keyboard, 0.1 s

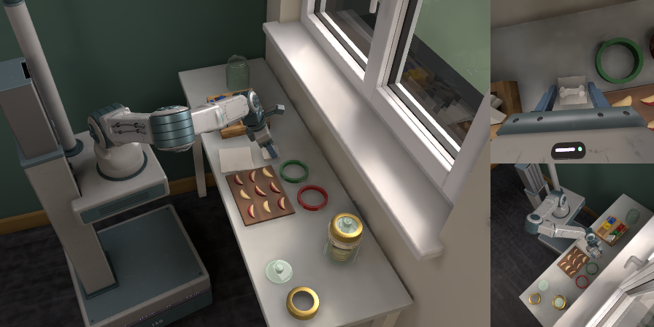R 82 1047 1108, 40 91 9, 21 0 -98, 61. Base. Camera 1079, 0 71 70, 100 1 0

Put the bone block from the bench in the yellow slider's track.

> x21
